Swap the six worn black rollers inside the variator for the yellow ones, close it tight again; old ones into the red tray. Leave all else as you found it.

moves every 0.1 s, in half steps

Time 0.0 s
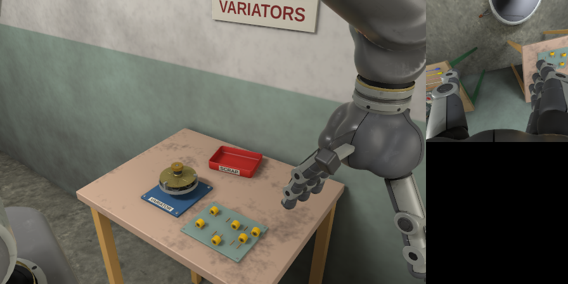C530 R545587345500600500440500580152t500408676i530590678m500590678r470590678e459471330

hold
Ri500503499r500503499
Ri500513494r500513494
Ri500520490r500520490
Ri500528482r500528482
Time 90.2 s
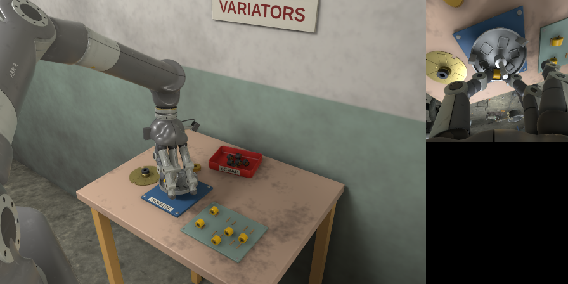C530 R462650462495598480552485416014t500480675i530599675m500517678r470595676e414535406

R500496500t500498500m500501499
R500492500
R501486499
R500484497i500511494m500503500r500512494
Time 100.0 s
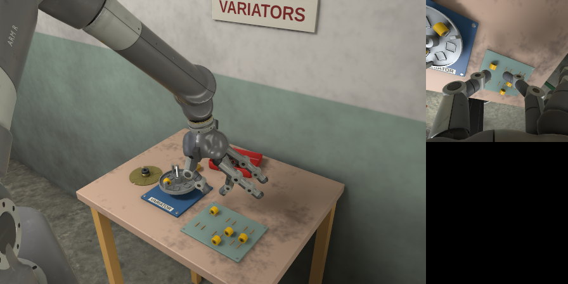C530 R497644437513599499597487478024t500475676i530624657m500522678r470625657e429508395

R552518417496418504500
R548516424497424503500
R547514429499430501500
R541512437499438501500
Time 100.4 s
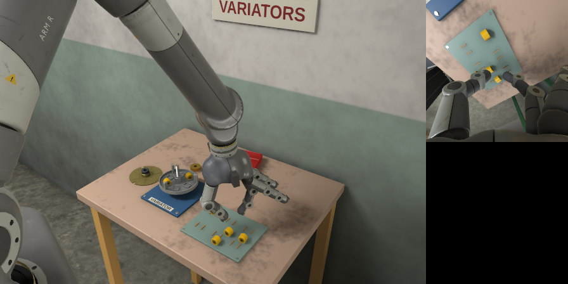C530 R508648420510599504592489537024t500475676i530625657m500523678r470625657e452499385

R532510450500450500500
R518506473500472500500
hold
R500500500
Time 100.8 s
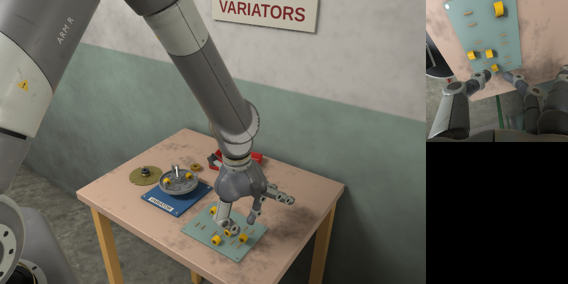C530 R512649413509599506581489558024t500475676i530625657m500523678r470625657e462497379

hold
hold
hold
R500502500500488500500
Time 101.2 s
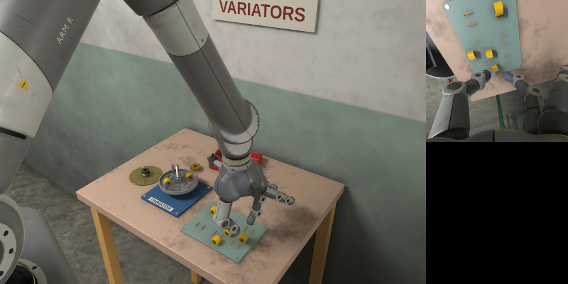C530 R512649413509599506581489557024t500475676i530625657m500523678r470625657e462497379

R500506500500476500500
R501508499500472500500
R501508499500472500500
R500512500499476501500
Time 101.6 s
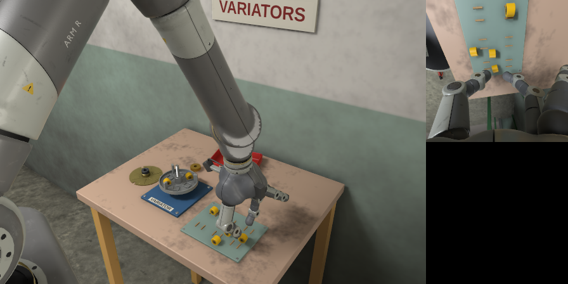C530 R513651413507599508568489573024t500475676i530625657m500523678r470625657e467497377

R499516501501484501500
R500520500501492501500
R500522497500498500500
R499522499
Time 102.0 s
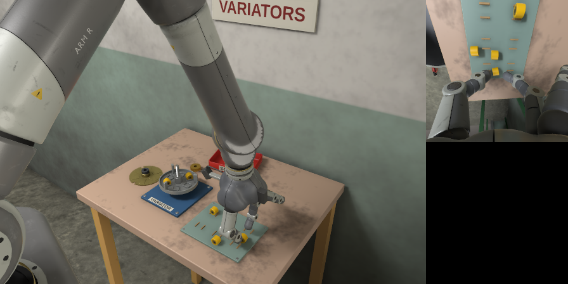C530 R513655413506599508562490578024t500475676i530625657m500523678r470625657e471500377

R500520500t500504500m500496500
R501512501t500505500m500495500
Rm500495500
R500504500t500504500m500495500
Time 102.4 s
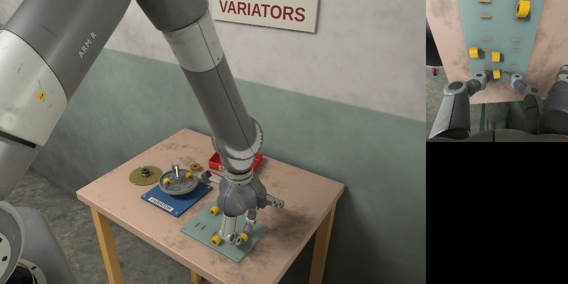C530 R512657413506600508562490578017t500479676i530625657m500518678r470625657e472502378

Rt500504500m500495500
R501504501t500504500m500495500
Rt500502499m500494498
Rt500510496i500497503m500483492r500497503
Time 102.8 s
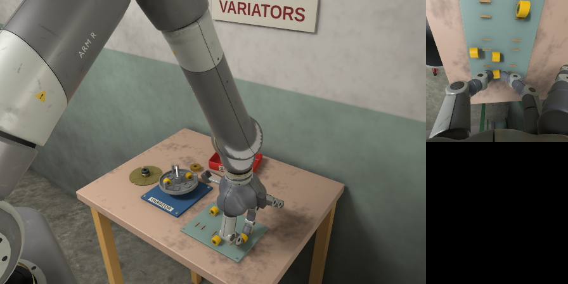C530 R512657413506600508562490578012t500480676i530625657m500516679r470625657e472502378

Rt500517493i500493506m500473486r500493506
R501500501t500520491i500491507m500470484r500491508
R499478504i500492506m500471485r500492507e483486497
R492454511i500492506r500492506
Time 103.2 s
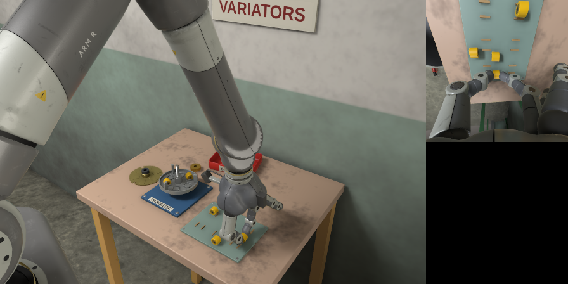C530 R512656413506600508562490578009t500482675i530616664m500514677r470617664e470501378

R465438536504502501500i500492505r500492505
R443436562506504503500i500492505r500494504
R429442579504506504500i500492505r500493504
R422452586504506504500i500492505r500492505
